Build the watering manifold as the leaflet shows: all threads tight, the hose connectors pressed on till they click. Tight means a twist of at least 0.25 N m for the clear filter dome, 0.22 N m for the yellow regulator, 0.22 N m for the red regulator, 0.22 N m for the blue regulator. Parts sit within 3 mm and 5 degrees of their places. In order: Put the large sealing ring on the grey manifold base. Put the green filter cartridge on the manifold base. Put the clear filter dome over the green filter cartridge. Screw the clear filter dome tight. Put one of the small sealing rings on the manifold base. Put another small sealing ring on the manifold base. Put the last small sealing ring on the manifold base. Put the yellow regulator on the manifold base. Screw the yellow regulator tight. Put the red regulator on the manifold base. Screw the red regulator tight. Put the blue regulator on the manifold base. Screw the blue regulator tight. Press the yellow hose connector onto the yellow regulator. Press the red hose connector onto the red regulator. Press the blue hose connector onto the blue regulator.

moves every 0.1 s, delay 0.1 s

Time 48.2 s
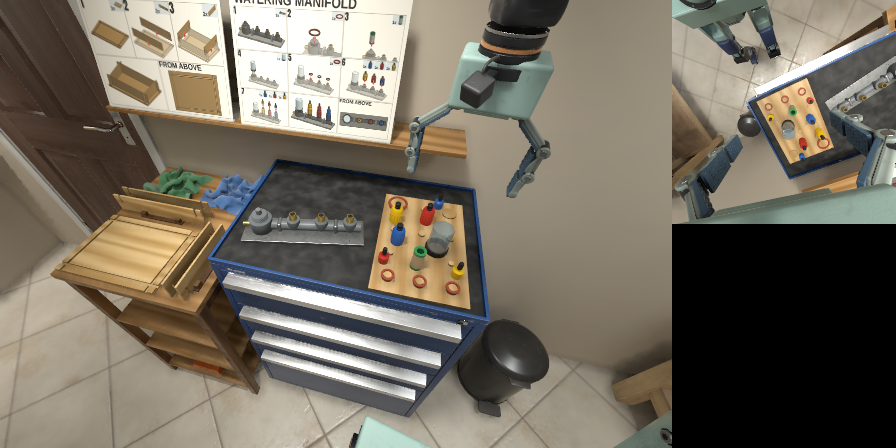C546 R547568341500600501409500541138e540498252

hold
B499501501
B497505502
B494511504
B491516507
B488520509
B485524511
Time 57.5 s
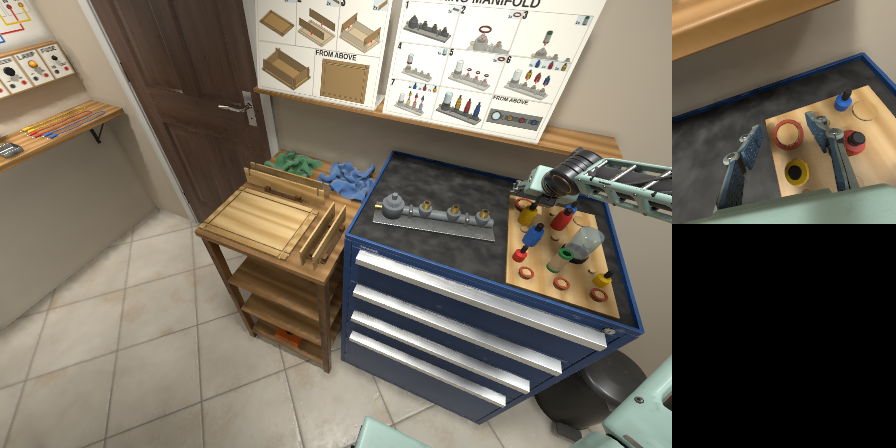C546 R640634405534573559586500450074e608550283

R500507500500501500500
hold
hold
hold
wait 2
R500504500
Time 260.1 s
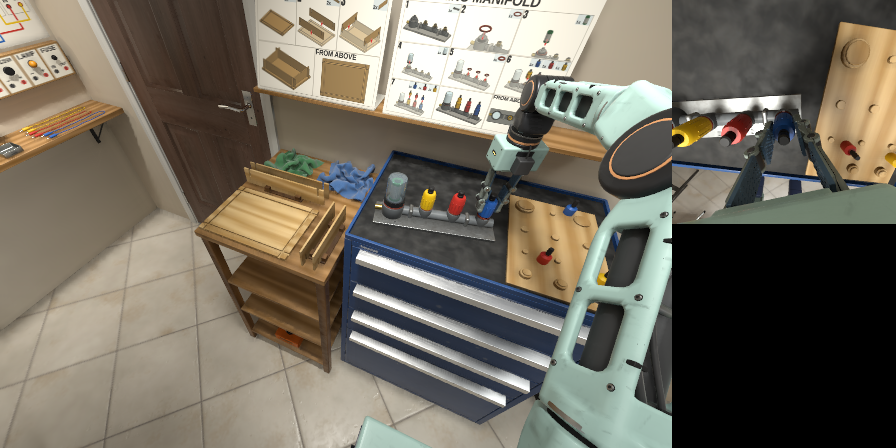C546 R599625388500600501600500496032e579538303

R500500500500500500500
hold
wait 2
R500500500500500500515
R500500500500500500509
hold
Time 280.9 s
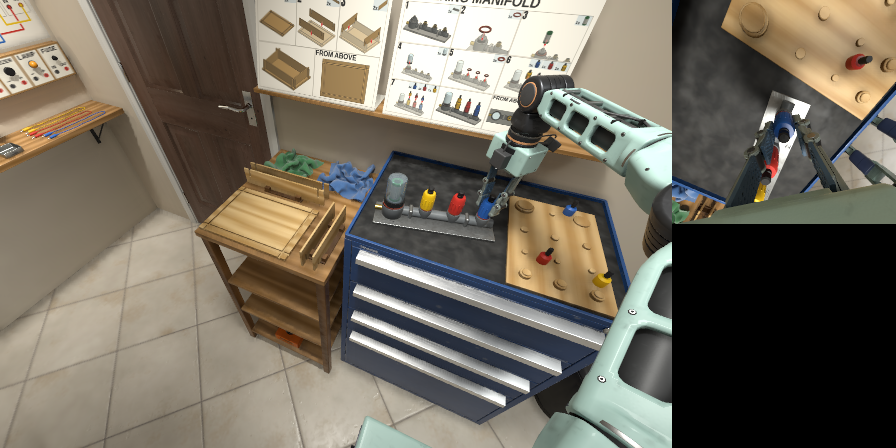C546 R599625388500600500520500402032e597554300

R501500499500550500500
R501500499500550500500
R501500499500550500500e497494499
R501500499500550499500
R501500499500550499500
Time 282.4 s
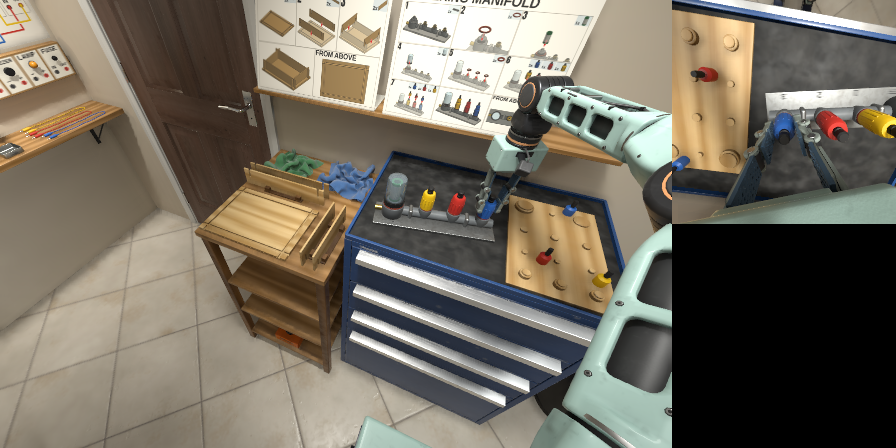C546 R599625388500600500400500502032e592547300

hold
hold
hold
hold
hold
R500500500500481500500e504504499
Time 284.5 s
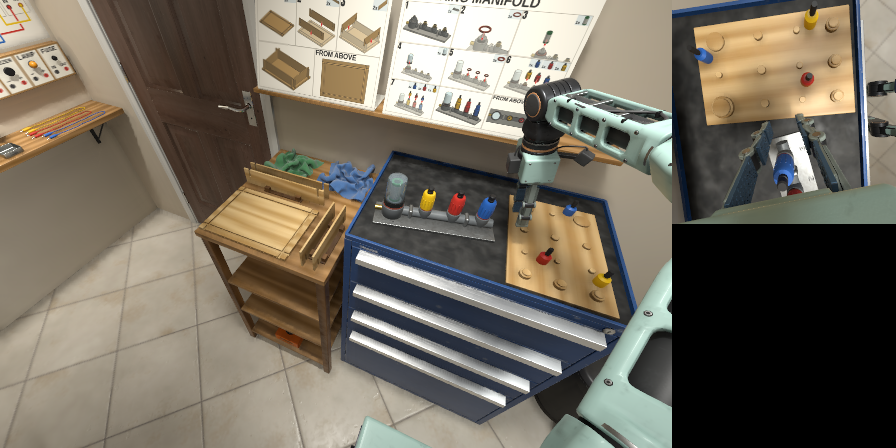C546 R617624377526596495479501402043e598546293

R524500485498486490500e507487481
R523500485499485490500
R522500483500485490500
R521500482500486490500
R521500482501486490500
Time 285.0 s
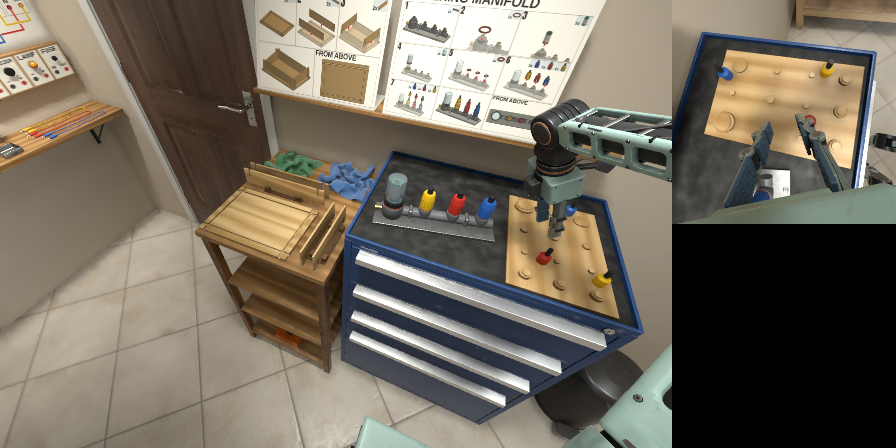C546 R631624367546588505509500400043e601537281

R521501481502486490500e504484471
R520500480502486490500e504485469
R519500480502486490500e502485469
R519501479503486490500
R519502477504486491500
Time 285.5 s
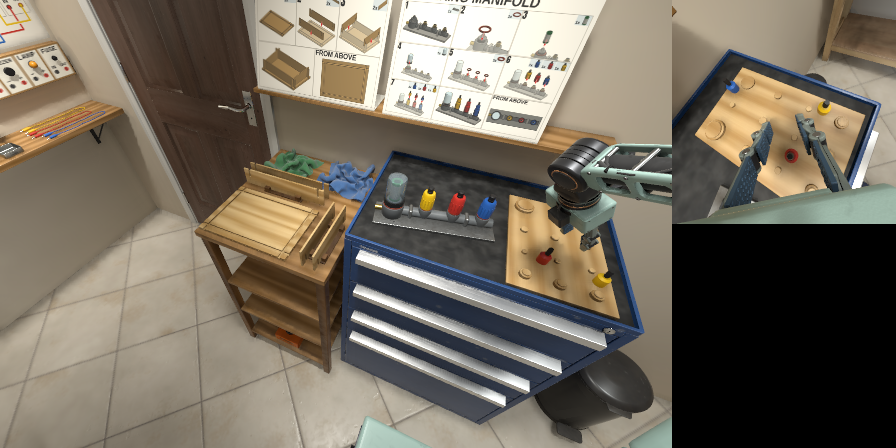C546 R641624357559578521534500406043e602528265

R517501478504486491500
R517501478504485491500e501490466
R517501478505486492500e505496463
R517502478506486493500
R514503481505488493500
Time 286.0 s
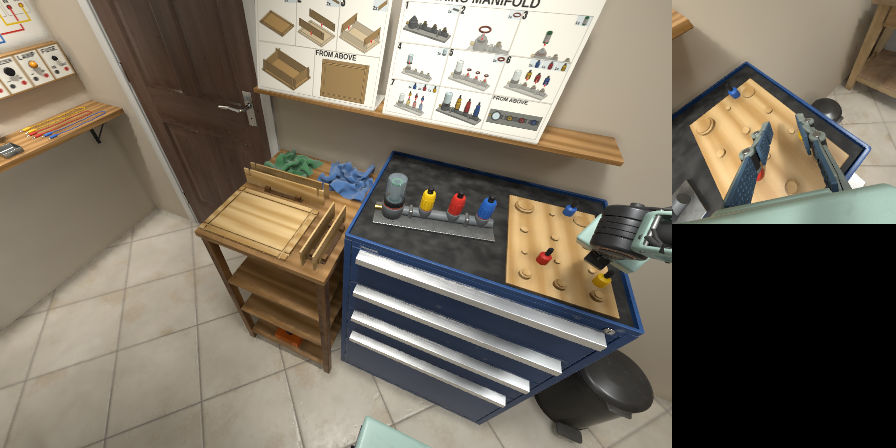C546 R651625344562565544558500418043e603524245

R511504486504490494500
R507506492503493497500
R503508496502497499500
R501505499
hold
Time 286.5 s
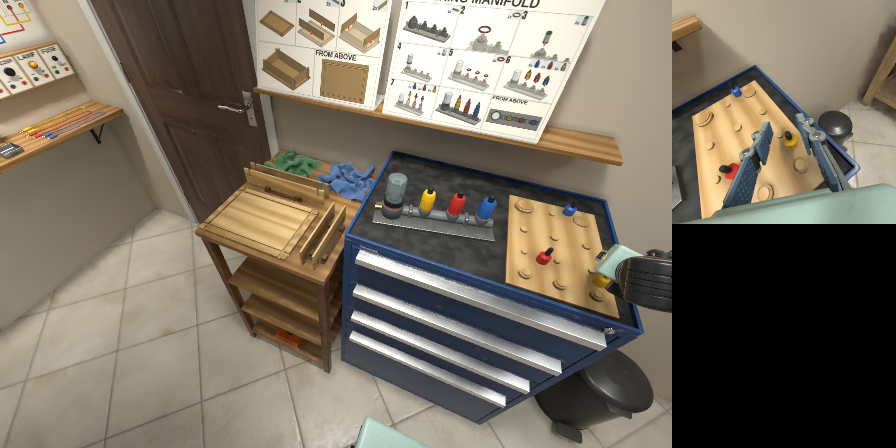C546 R654628340560560553566501425043e608529236

hold
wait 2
R501506500
R501512500500500499500
R501519501
R500522501
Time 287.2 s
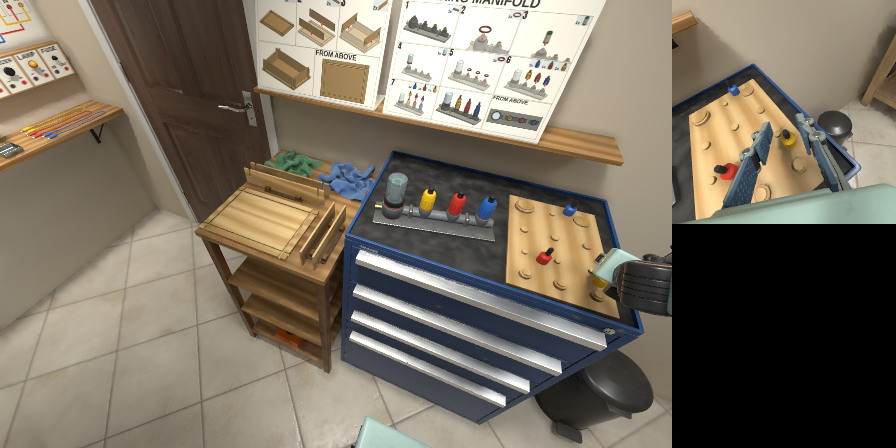C546 R654632340561559553566500425043e611534237

R500521500
R500515499
R500508500
hold
hold
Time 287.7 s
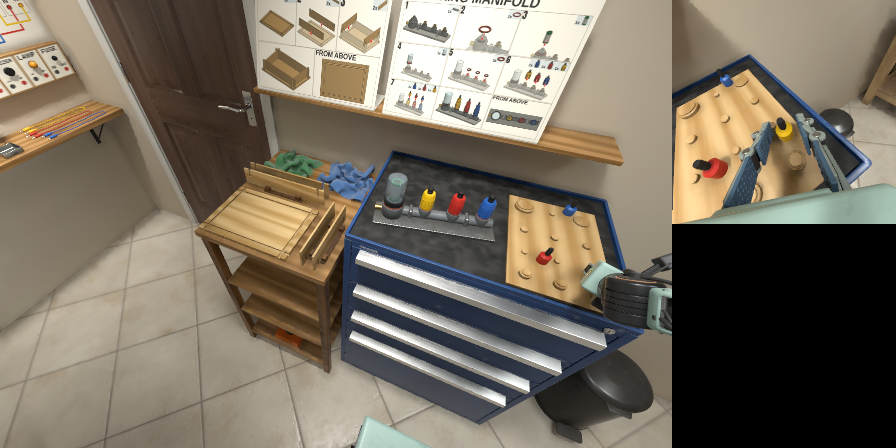C546 R654640340561559553566500425043e615539238

hold
hold
R500500500500500500470
hold
hold
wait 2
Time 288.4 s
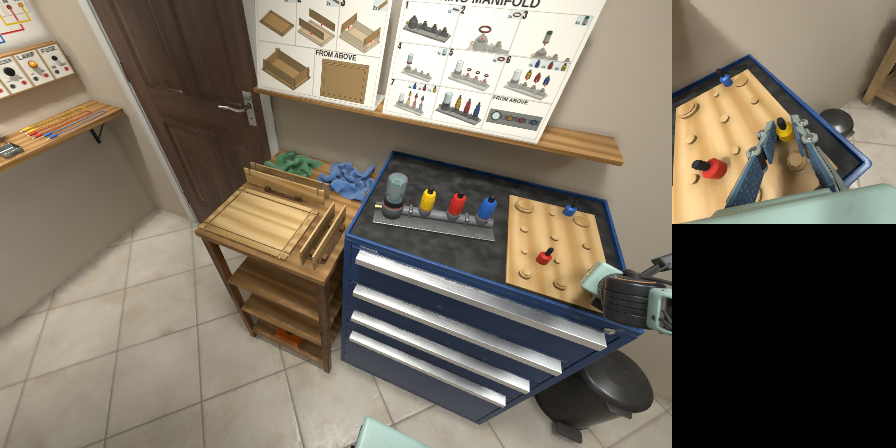C546 R654640340561559553566500425026e615539238

hold
R500497500
R500491500499500501500e495492498
R499479500
R497467501
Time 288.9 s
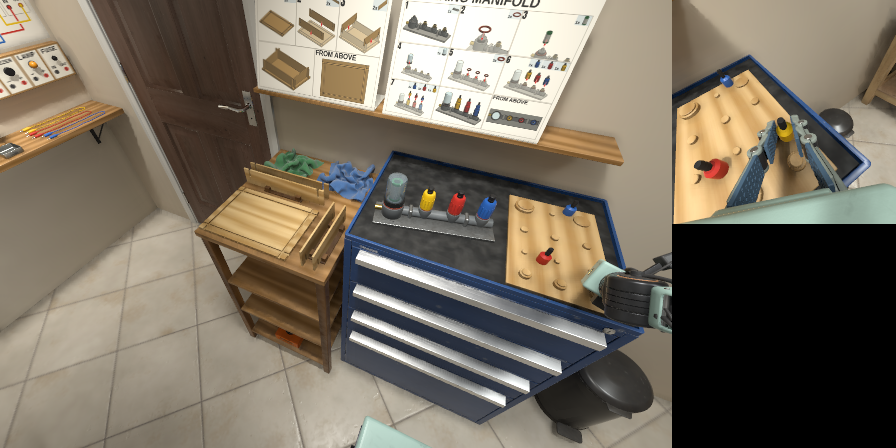C546 R654635340560560553566500425025e612535237

R490461506500498500500
R479461513500496500500
R469470519500494500500
R460481524500492500500e483485510
R456489527500492500500e490492512
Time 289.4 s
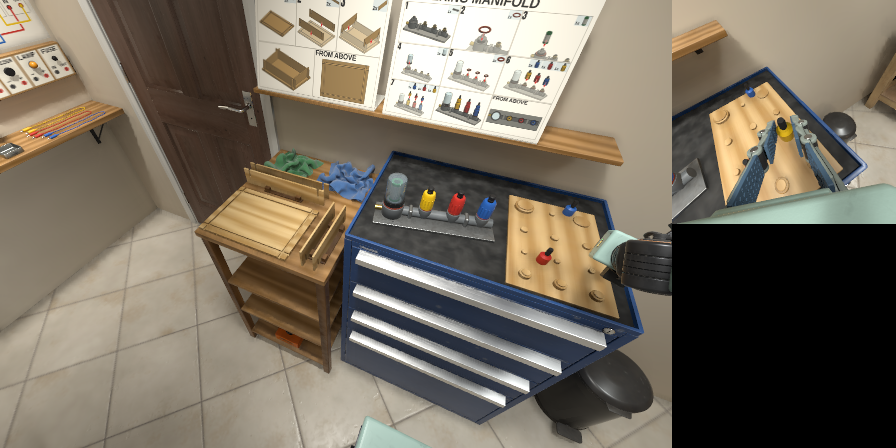C546 R644618347556560557571500430025e599520240

R456493526500492500500e493494515
R454493527500491500500e493495516
R454493527500490500500
R454494527500490500500
R454494527500491500500
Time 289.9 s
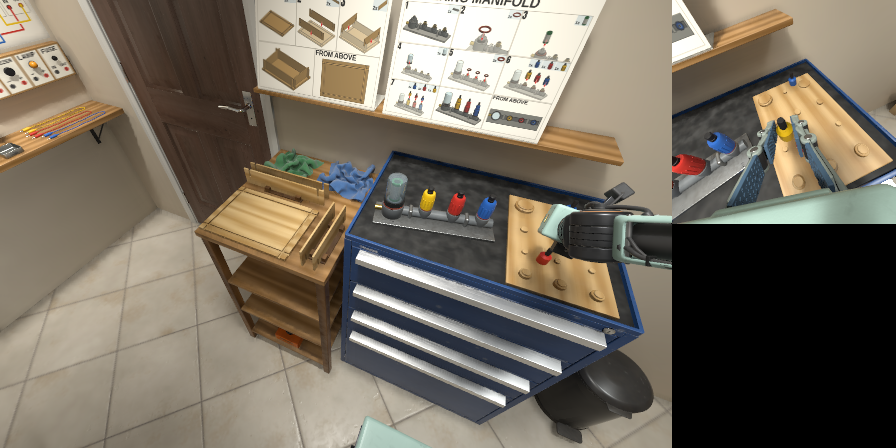C546 R619614362546560565582500442025e594517249

R453493528500491500500e494499519
R455493527500491501500
R456493527500491501500
R454493527501491500500
R453493527501491500500e495502522
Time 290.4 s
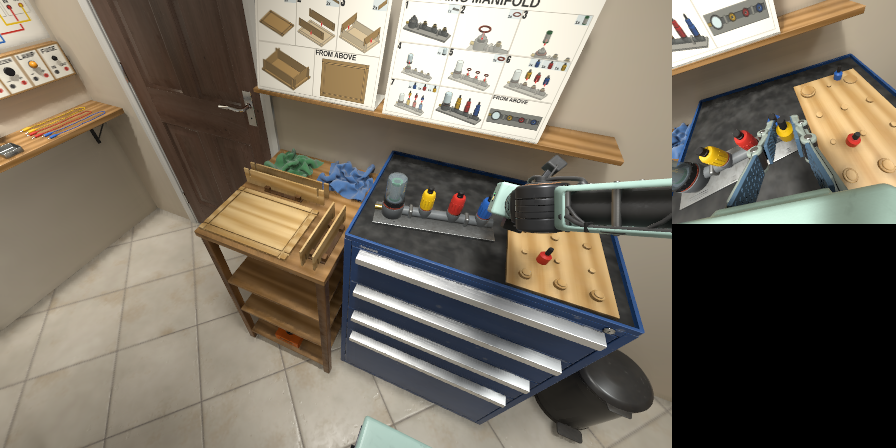C546 R593610377535560572590500457025e590516261

R454493527500491500500e495504522
R457494526500491500500
R458495525500491500500
R464497521500492501500
R472501516501494501500
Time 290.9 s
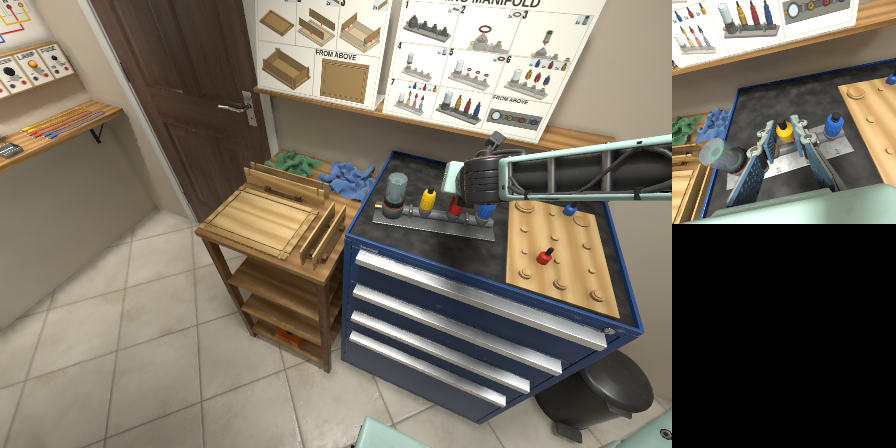C546 R569607392523560577596499472025e586518273

R482504510501496500500
R491507506e505509511
R496507502
R499504500
hold
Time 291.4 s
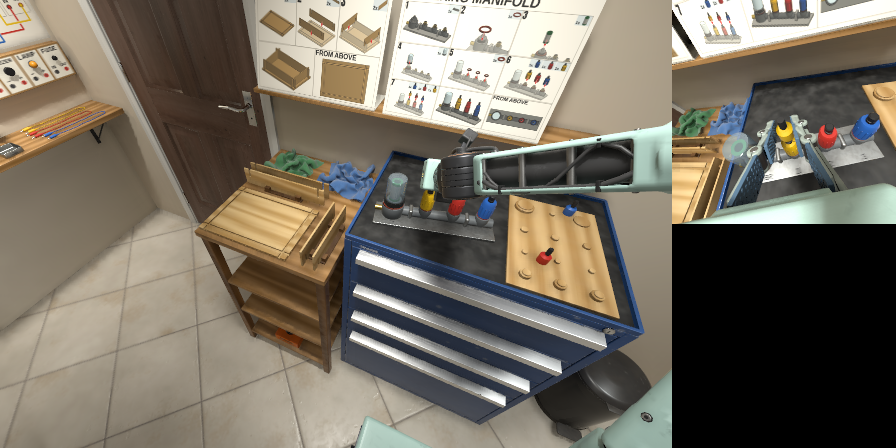C546 R562610396519560578597500477025e587522278

R500500500
hold
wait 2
R500501500
R500503501
R499505501
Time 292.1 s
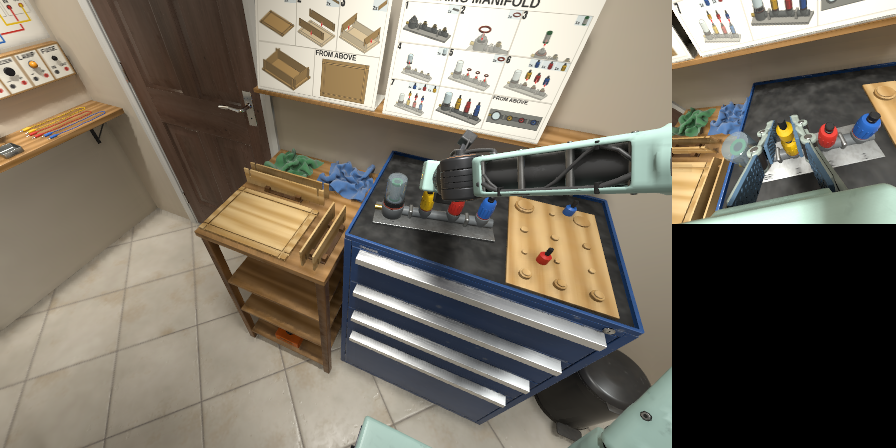C546 R562611396519560578597500476025e587522278

R499506501
R499506500
R500507501
R500506501
R500507502
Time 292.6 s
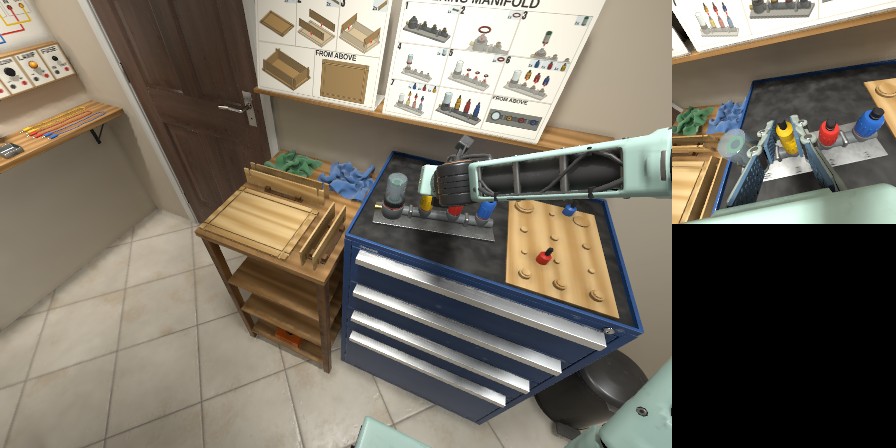C546 R562613396519560578597500477025e588524280

R500509502
R500507502
R500509502
R500511502
R500513502
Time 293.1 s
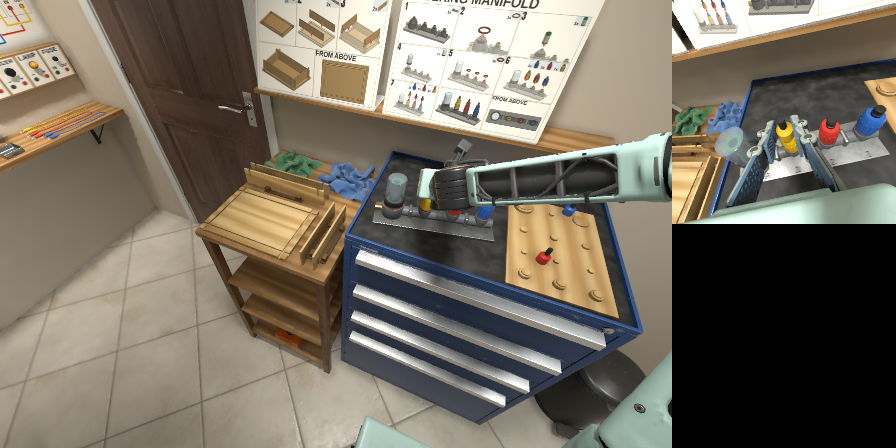C546 R562615397519559578597499476025e589525282

R500512502
R500501502499500500500
hold
hold
hold
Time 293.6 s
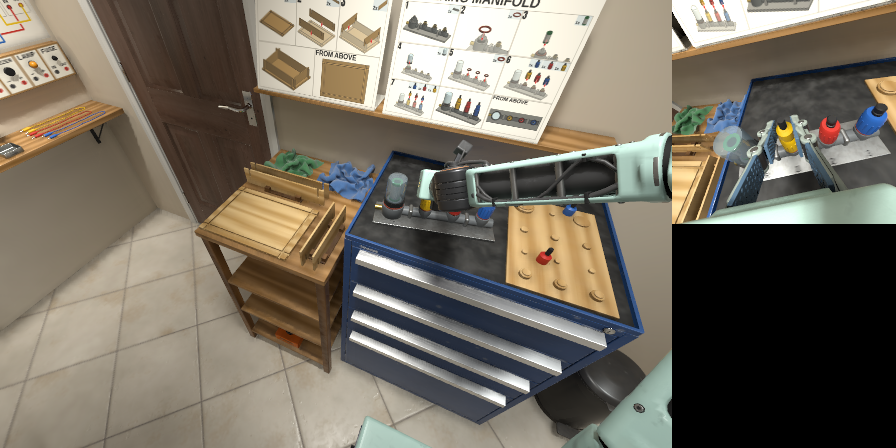C546 R562615396519559578597499476025e589525281

hold
hold
R500499502500499501500
R500497502
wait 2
R500500500500500500500
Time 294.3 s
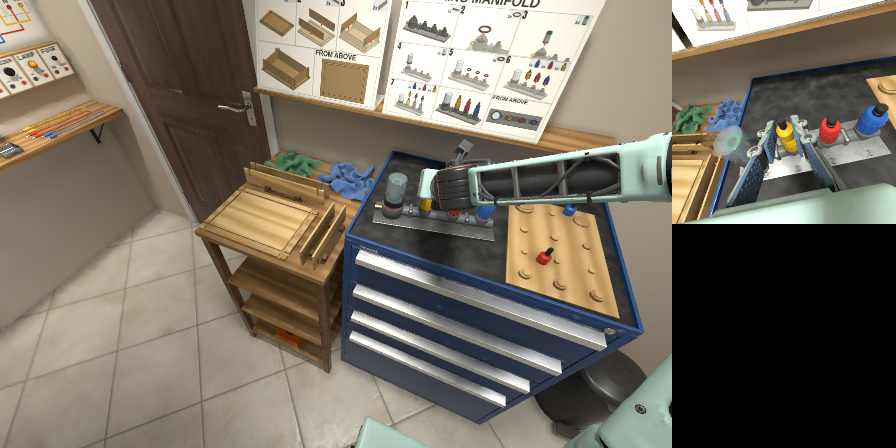C546 R562615396518560578597500477025e589525280

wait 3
R500500500500500500515
R500500500500500500514
hold
hold
R500498499
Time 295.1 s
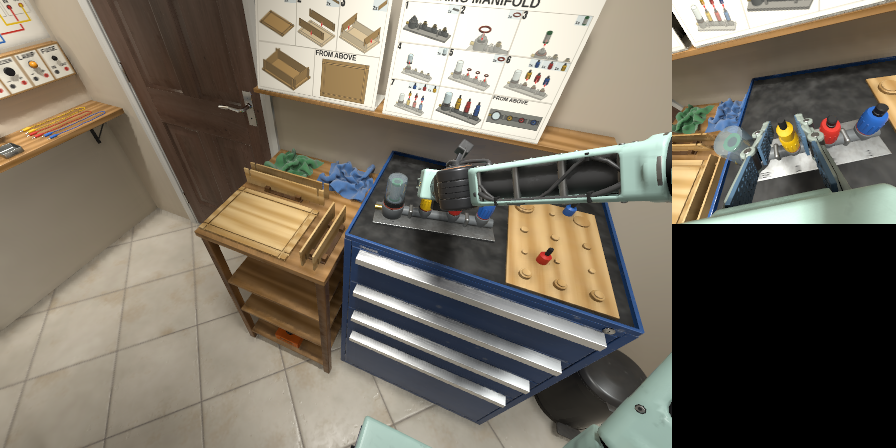C546 R562615396518560578597500477039e589525280

R499491497501500500500
R500484493501501499500
R504479485500502499500
R511477478500503500504
R526483474500506500500e493481468
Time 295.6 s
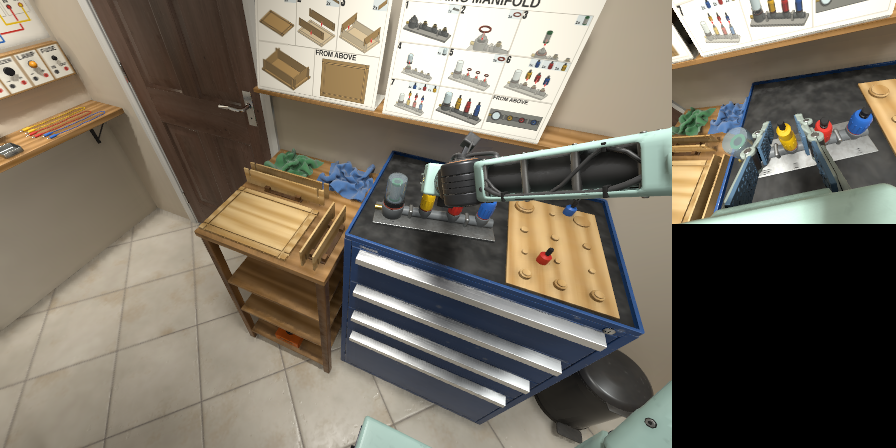C546 R564606390521559578597500474041e584516271

R537493475500508500500e498488472
R544502477500510500500e502494477
R546507478499510500500e506498482
R546508479499510500500
R547509479500510500500
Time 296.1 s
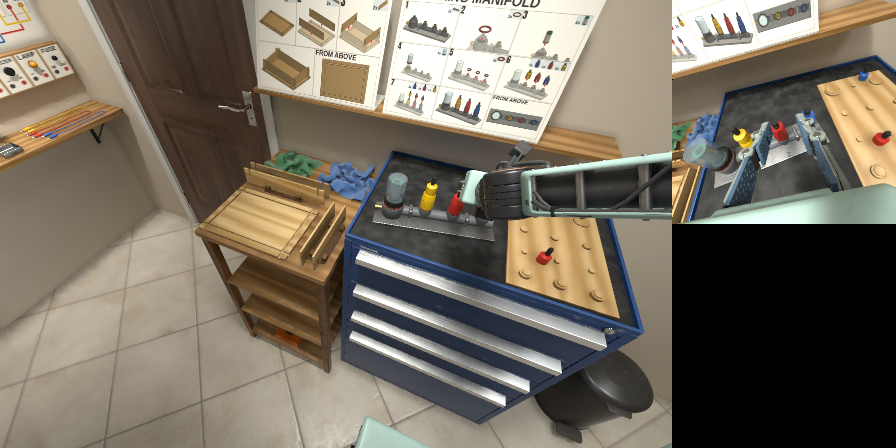C546 R587607377534560573591500458043e586513259

R547508479500510500500
R548508478500511500500e509503487
R547509478500511500500e511505488
R546510479500510500500e511506489
R544510480499509500500e511507491
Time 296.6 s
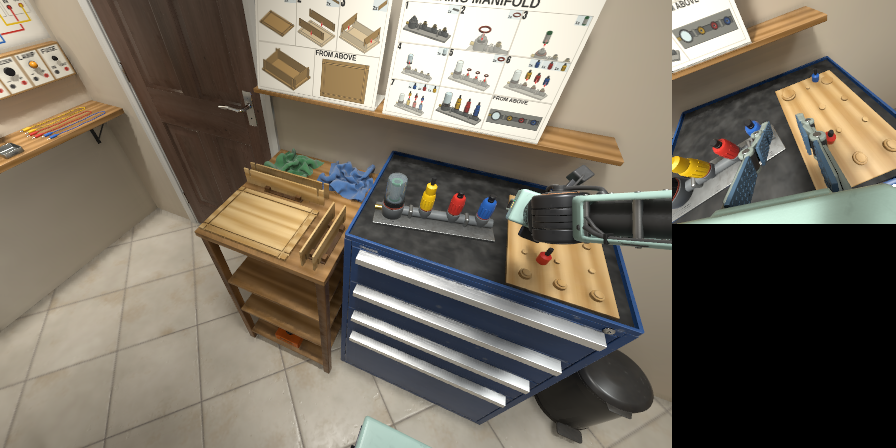C546 R615612363548560565580500440043e591515251

R541513482499509500500
R531516486500507500500
R521518491500505500500
R513520494500503499500
R508521497500502499500
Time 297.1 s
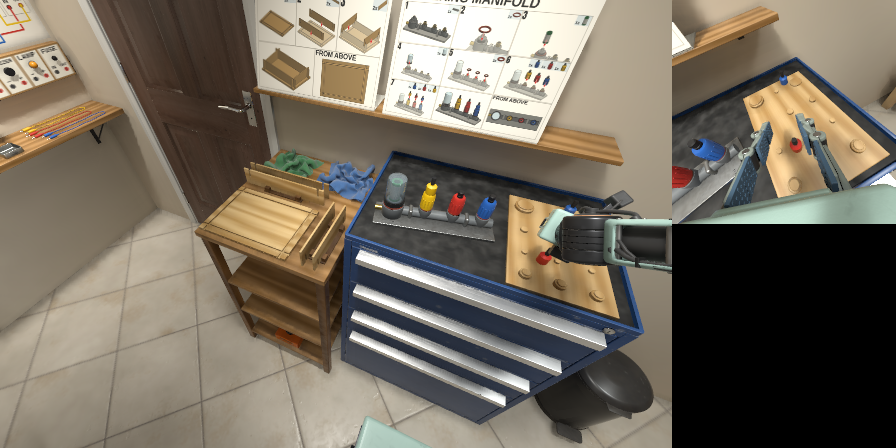C546 R628622357554560559574500433043e599521250

R504519498
R501512499
R499506499
R499501500
hold
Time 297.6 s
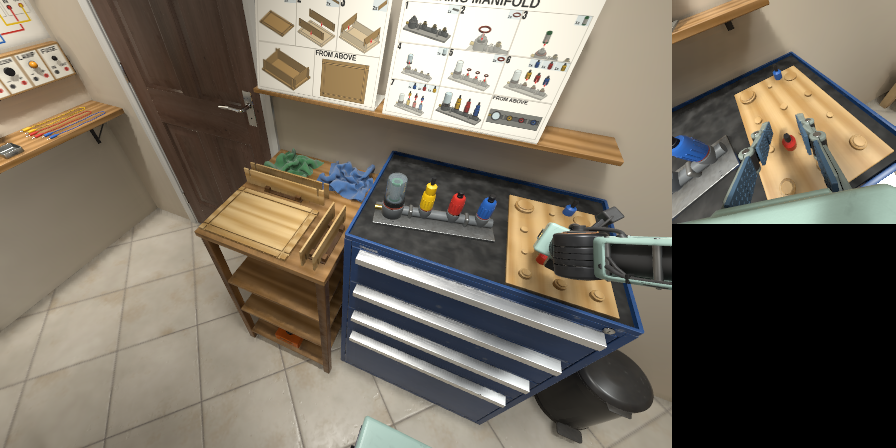C546 R629627357554560559574500432043e604526252

hold
hold
R499504501500500501500
R499509501
R499515500
R499518500e514517504
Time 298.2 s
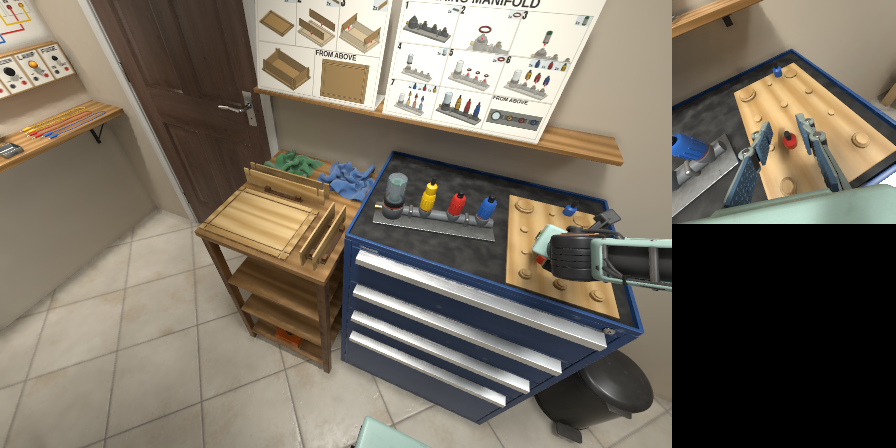C546 R628630357554560559574500432043e606528253

R499520500
R500520500
R500516500
R500511500
hold
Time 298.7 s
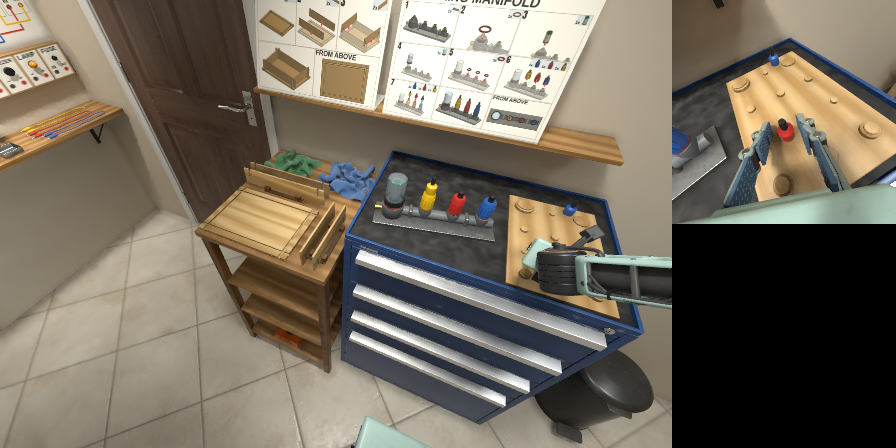C546 R628640357554560559574500432043e612537256

hold
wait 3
R500501500500500500469
hold
R500500500
hold
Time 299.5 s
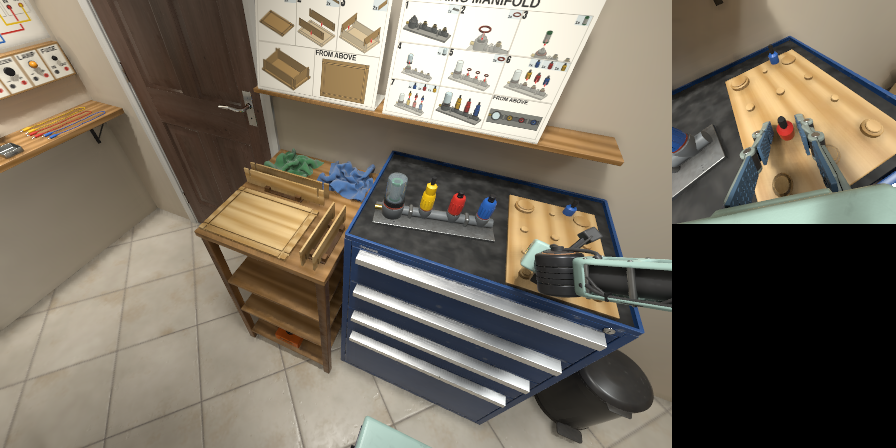C546 R628640357554560559574500432030e612537256

hold
hold
R500497500
R500491500
R500480500
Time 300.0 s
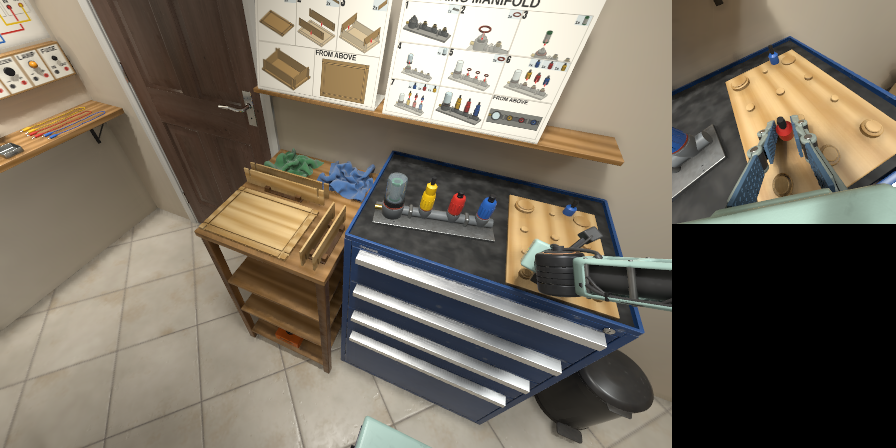C546 R628639357554560559574500432025e611535255

R498467502499499500500e480472490
R491460506499498500500
R481459513500496500500
R472466521500493500500
R464475526500491500500e481485508
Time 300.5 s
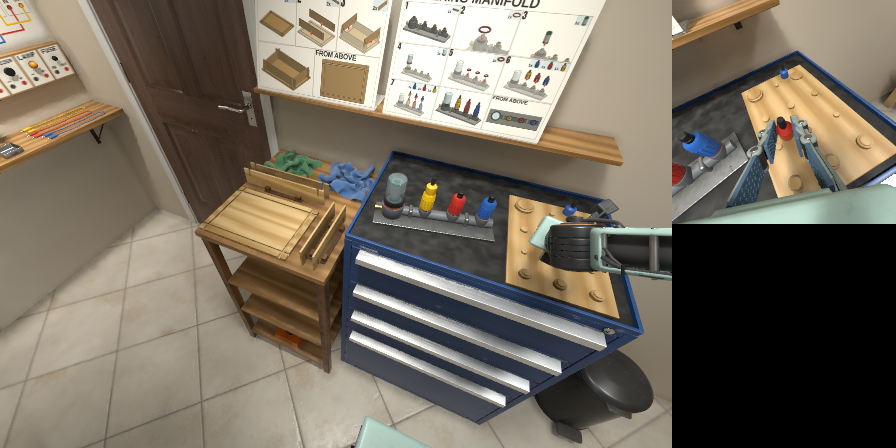C546 R621619363550561562578500437025e597520253

R459483529500491500500e488493513
R458487530500490500500
R457488530501489500500
R457488530501489500500
R459488529500490500500e492500517
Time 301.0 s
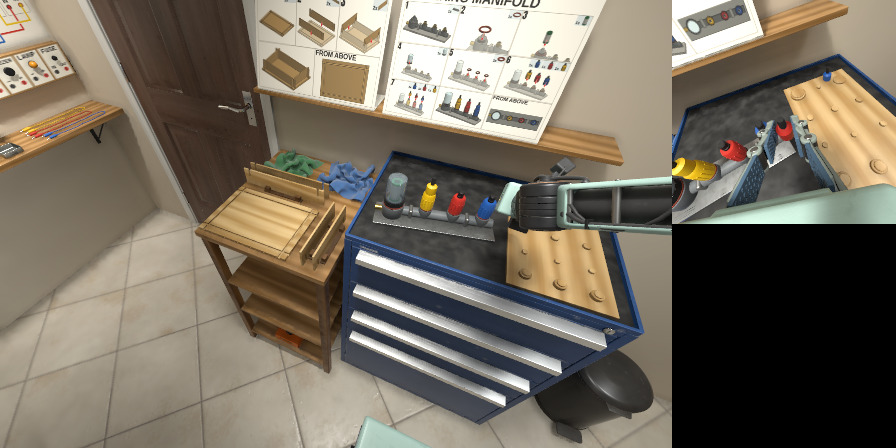C546 R600611377539560569587500451025e590517261

R461489528500491500500e494502517
R466493524501492500500
R473498518501493500500
R483503512500495501500
R491507506
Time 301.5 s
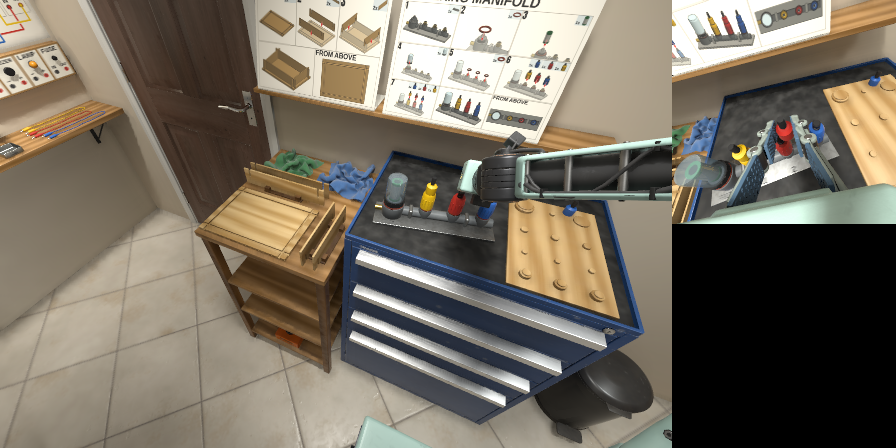C546 R582608390529560574593500464025e588518270

R497506503
R499503501
hold
hold
hold
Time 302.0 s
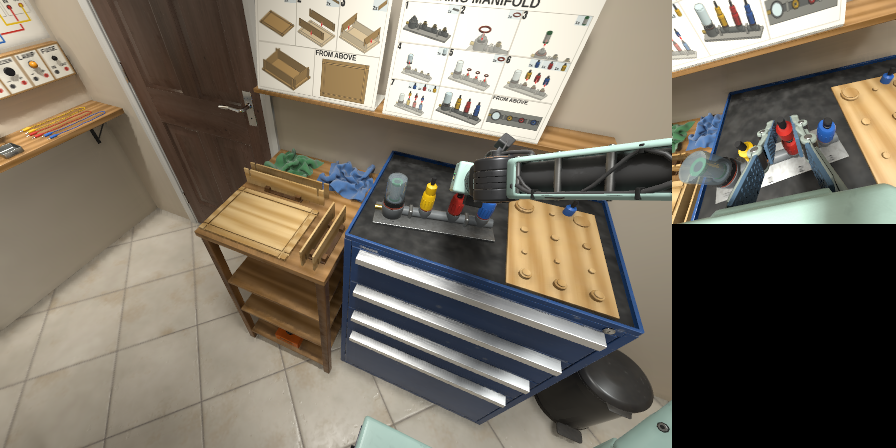C546 R580610392527561575594501465025e589520271

hold
R500501500
R500503500500500499500
R499505500
R500506500
R500506500
R500506500
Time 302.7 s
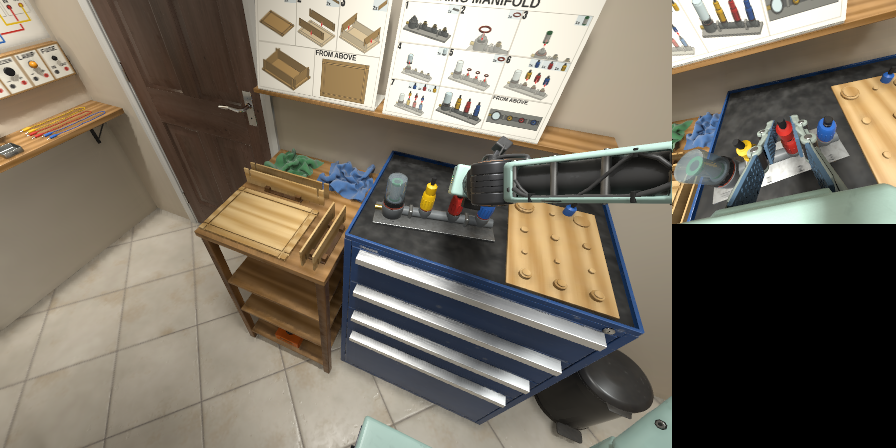C546 R580612392528560575594500465025e590521273

R500506500
R500507500
R500508500500500500500
R500508500
R501508500
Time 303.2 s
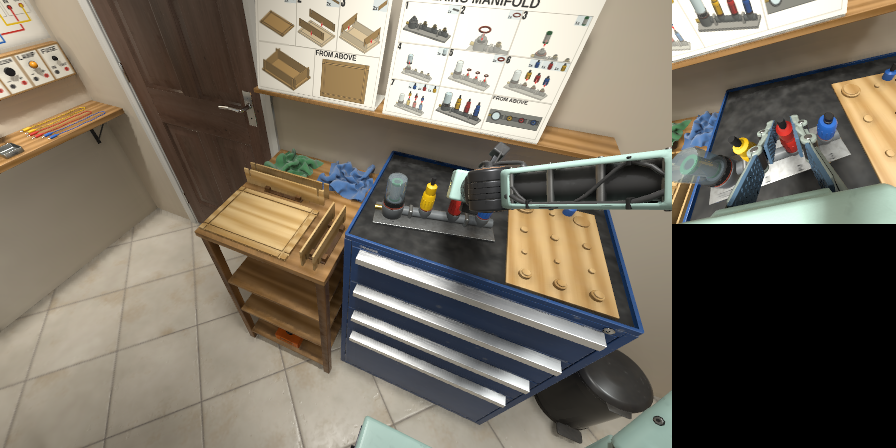C546 R580615392528560575594500465025e592523274

R501510501
R501512501
R500513501
R500501501500500500500
R501501501499500500500
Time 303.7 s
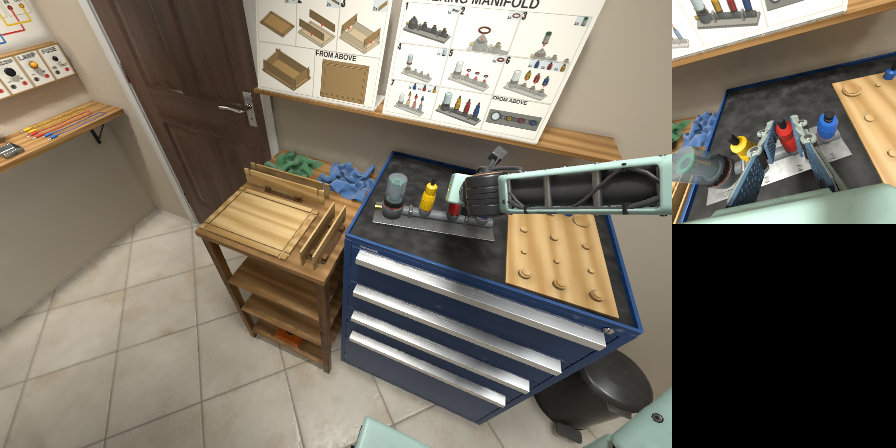C546 R580616392528559576594500466025e593524275

hold
hold
hold
hold
R501500501499500500500
R501498500
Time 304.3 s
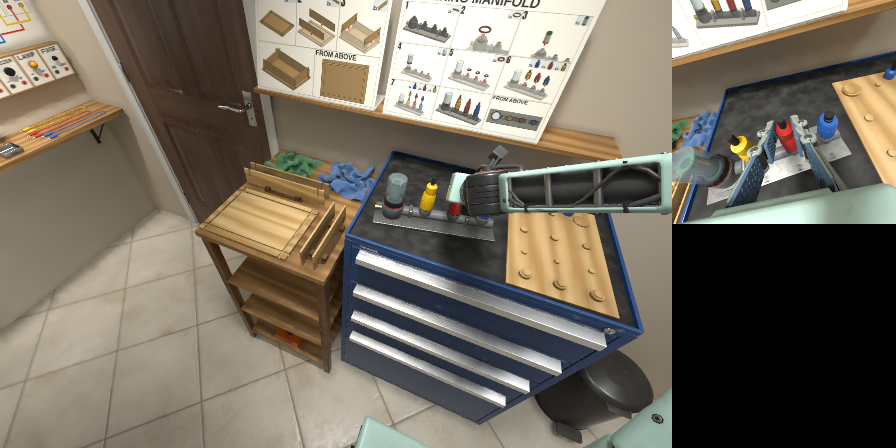C546 R580616392528560575594500466025e592523274

R501498500500500500500
hold
hold
R500500500500500500500
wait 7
R500500500500500500514
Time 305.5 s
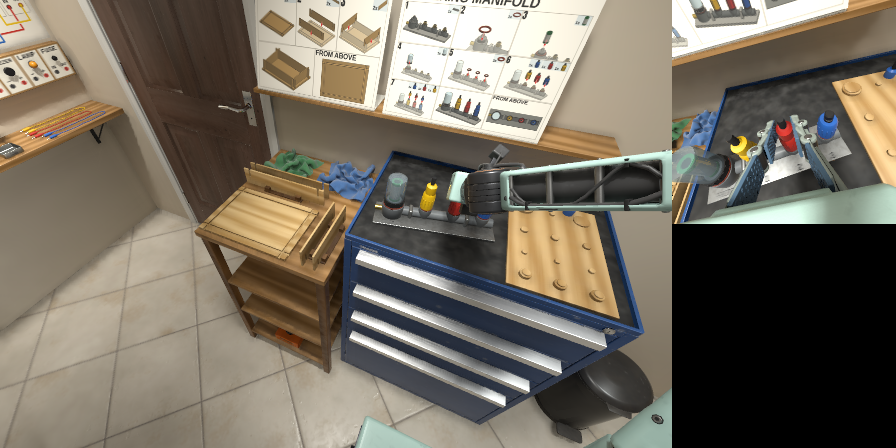C546 R580616391527561575594500466025e592523274

hold
hold
hold
R500499500
R500492500
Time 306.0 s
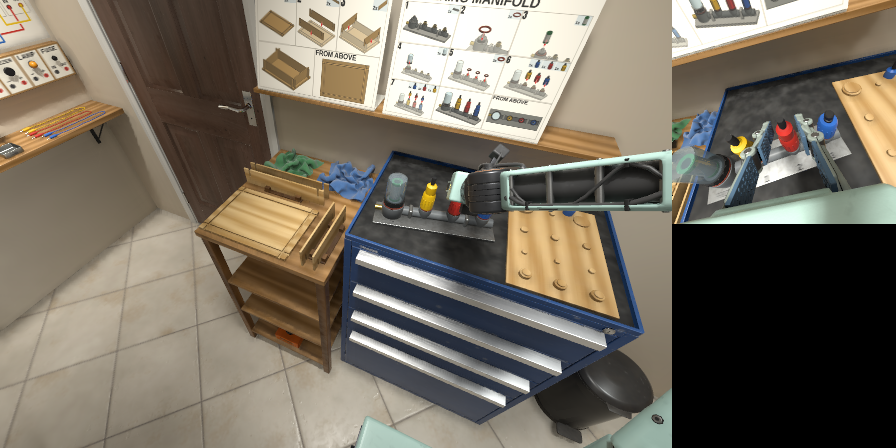C546 R580616392527561575594500466039e591523274

R502483500501501499500
R506471501
R513466501501501500504
R527472502e493488482
R539485504501502500500e505499488
